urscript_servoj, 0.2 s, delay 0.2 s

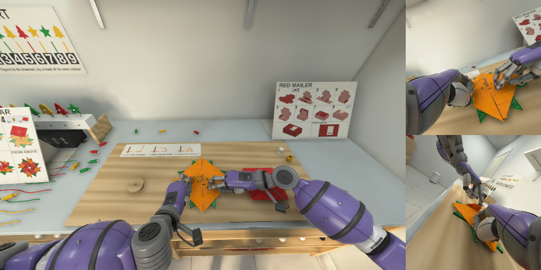R joints 44 46 -39 105 93 -47 -59, 427 -83 4, 10 35 -93, 22 90 37, 15, tips 27 78 96, 24 108 123, 6 110 124, -10 40 66. L joints 54 43 -78 135 -22 -82 97, 396 48 35, 35 -25 -90, -94 -14 -32, 13, tips 27 -78 96, 23 -106 124, 7 -106 125, -10 -40 66. Torso joints 422. Base. Head 0 41. Camera 173 0 512, 76 0 -65, 0 -100 0
servoj([0.7705, 0.8077, -0.6732, 1.8279, 1.6244, -0.8277, -1.0353]) # right
rq_move(214) # right
set_thumb([0.027, 0.078, 0.096]) # right
set_index([0.024, 0.108, 0.123]) # right
set_middle([0.006, 0.110, 0.124]) # right
set_ring([-0.010, 0.040, 0.066]) # right
servoj([0.9352, 0.7435, -1.3700, 2.3560, -0.3830, -1.4229, 1.6862]) # left
rq_move(220) # left
set_thumb([0.027, -0.078, 0.096]) # left
set_index([0.023, -0.106, 0.124]) # left
set_middle([0.007, -0.106, 0.125]) # left
set_ring([-0.010, -0.040, 0.066]) # left
set_torso([0.422])
set_base([0.000, 0.000, 0.0000])
set_head([0.0009, 0.7123])

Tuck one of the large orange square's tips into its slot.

servoj([0.7827, 0.8042, -0.6906, 1.8221, 1.5936, -0.8367, -1.0103]) # right
rq_move(254) # right
set_thumb([0.027, 0.079, 0.096]) # right
set_index([0.024, 0.107, 0.124]) # right
set_middle([0.006, 0.103, 0.126]) # right
set_ring([-0.010, 0.040, 0.067]) # right
servoj([0.9540, 0.6475, -1.4001, 2.3035, -0.3992, -1.5065, 1.6038]) # left
set_index([0.024, -0.106, 0.125]) # left
set_ring([-0.010, -0.040, 0.065]) # left
